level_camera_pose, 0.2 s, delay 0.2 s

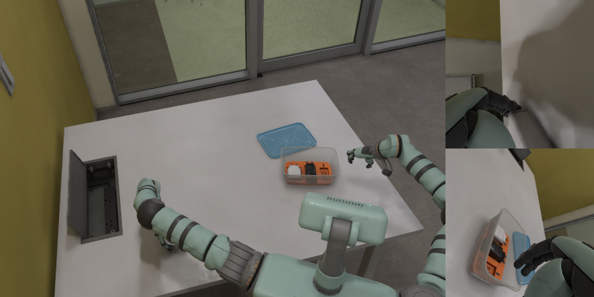R 445 1109 1042, 12 95 29, -87 -4 49, 48, tips 13 9 105, 18 69 106, 3 70 105. L -257 1294 870, 61 79 -12, 19 0 98, 75, tips 13 4 104, 18 -85 105, 4 -82 105. Base. Camera 1316, -4 69 72, 100 5 0
R611777511512595529413496549048t500500500i500500500m500500500 L436824468561579488519500598075t500500500i500500500m500500500 B500500500

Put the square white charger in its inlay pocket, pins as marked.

L436823468561579488519500598054t502460496i499528500m500512499
